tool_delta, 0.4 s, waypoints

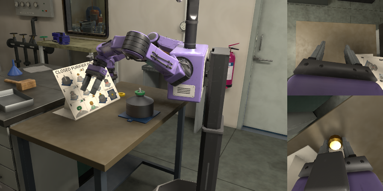R -231 600 1813, 0 100 1, 77 0 64, 46. L -259 407 1194, -36 83 -43, -77 0 64, 62. Base. Camera 1471, 1 34 94, 100 -2 0

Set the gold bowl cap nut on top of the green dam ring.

R500501446500500494479 L500500500 B500500500
